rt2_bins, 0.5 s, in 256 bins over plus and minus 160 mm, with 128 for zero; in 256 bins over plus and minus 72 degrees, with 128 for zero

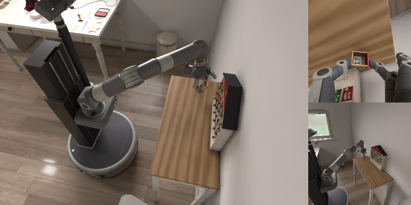R 722 252 85, 25 -9 -97, 46 89 4, 46, tips 0 -35 176, 30 108 169, 0 34 178, -30 108 169. Base. Camera 627 -616 1050, -14 56 -81, 97 24 -1

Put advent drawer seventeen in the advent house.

0 108 112 126 162 175 81 202 128 128 128 128 128 128 128 128 128 128 128 128 128 128 128
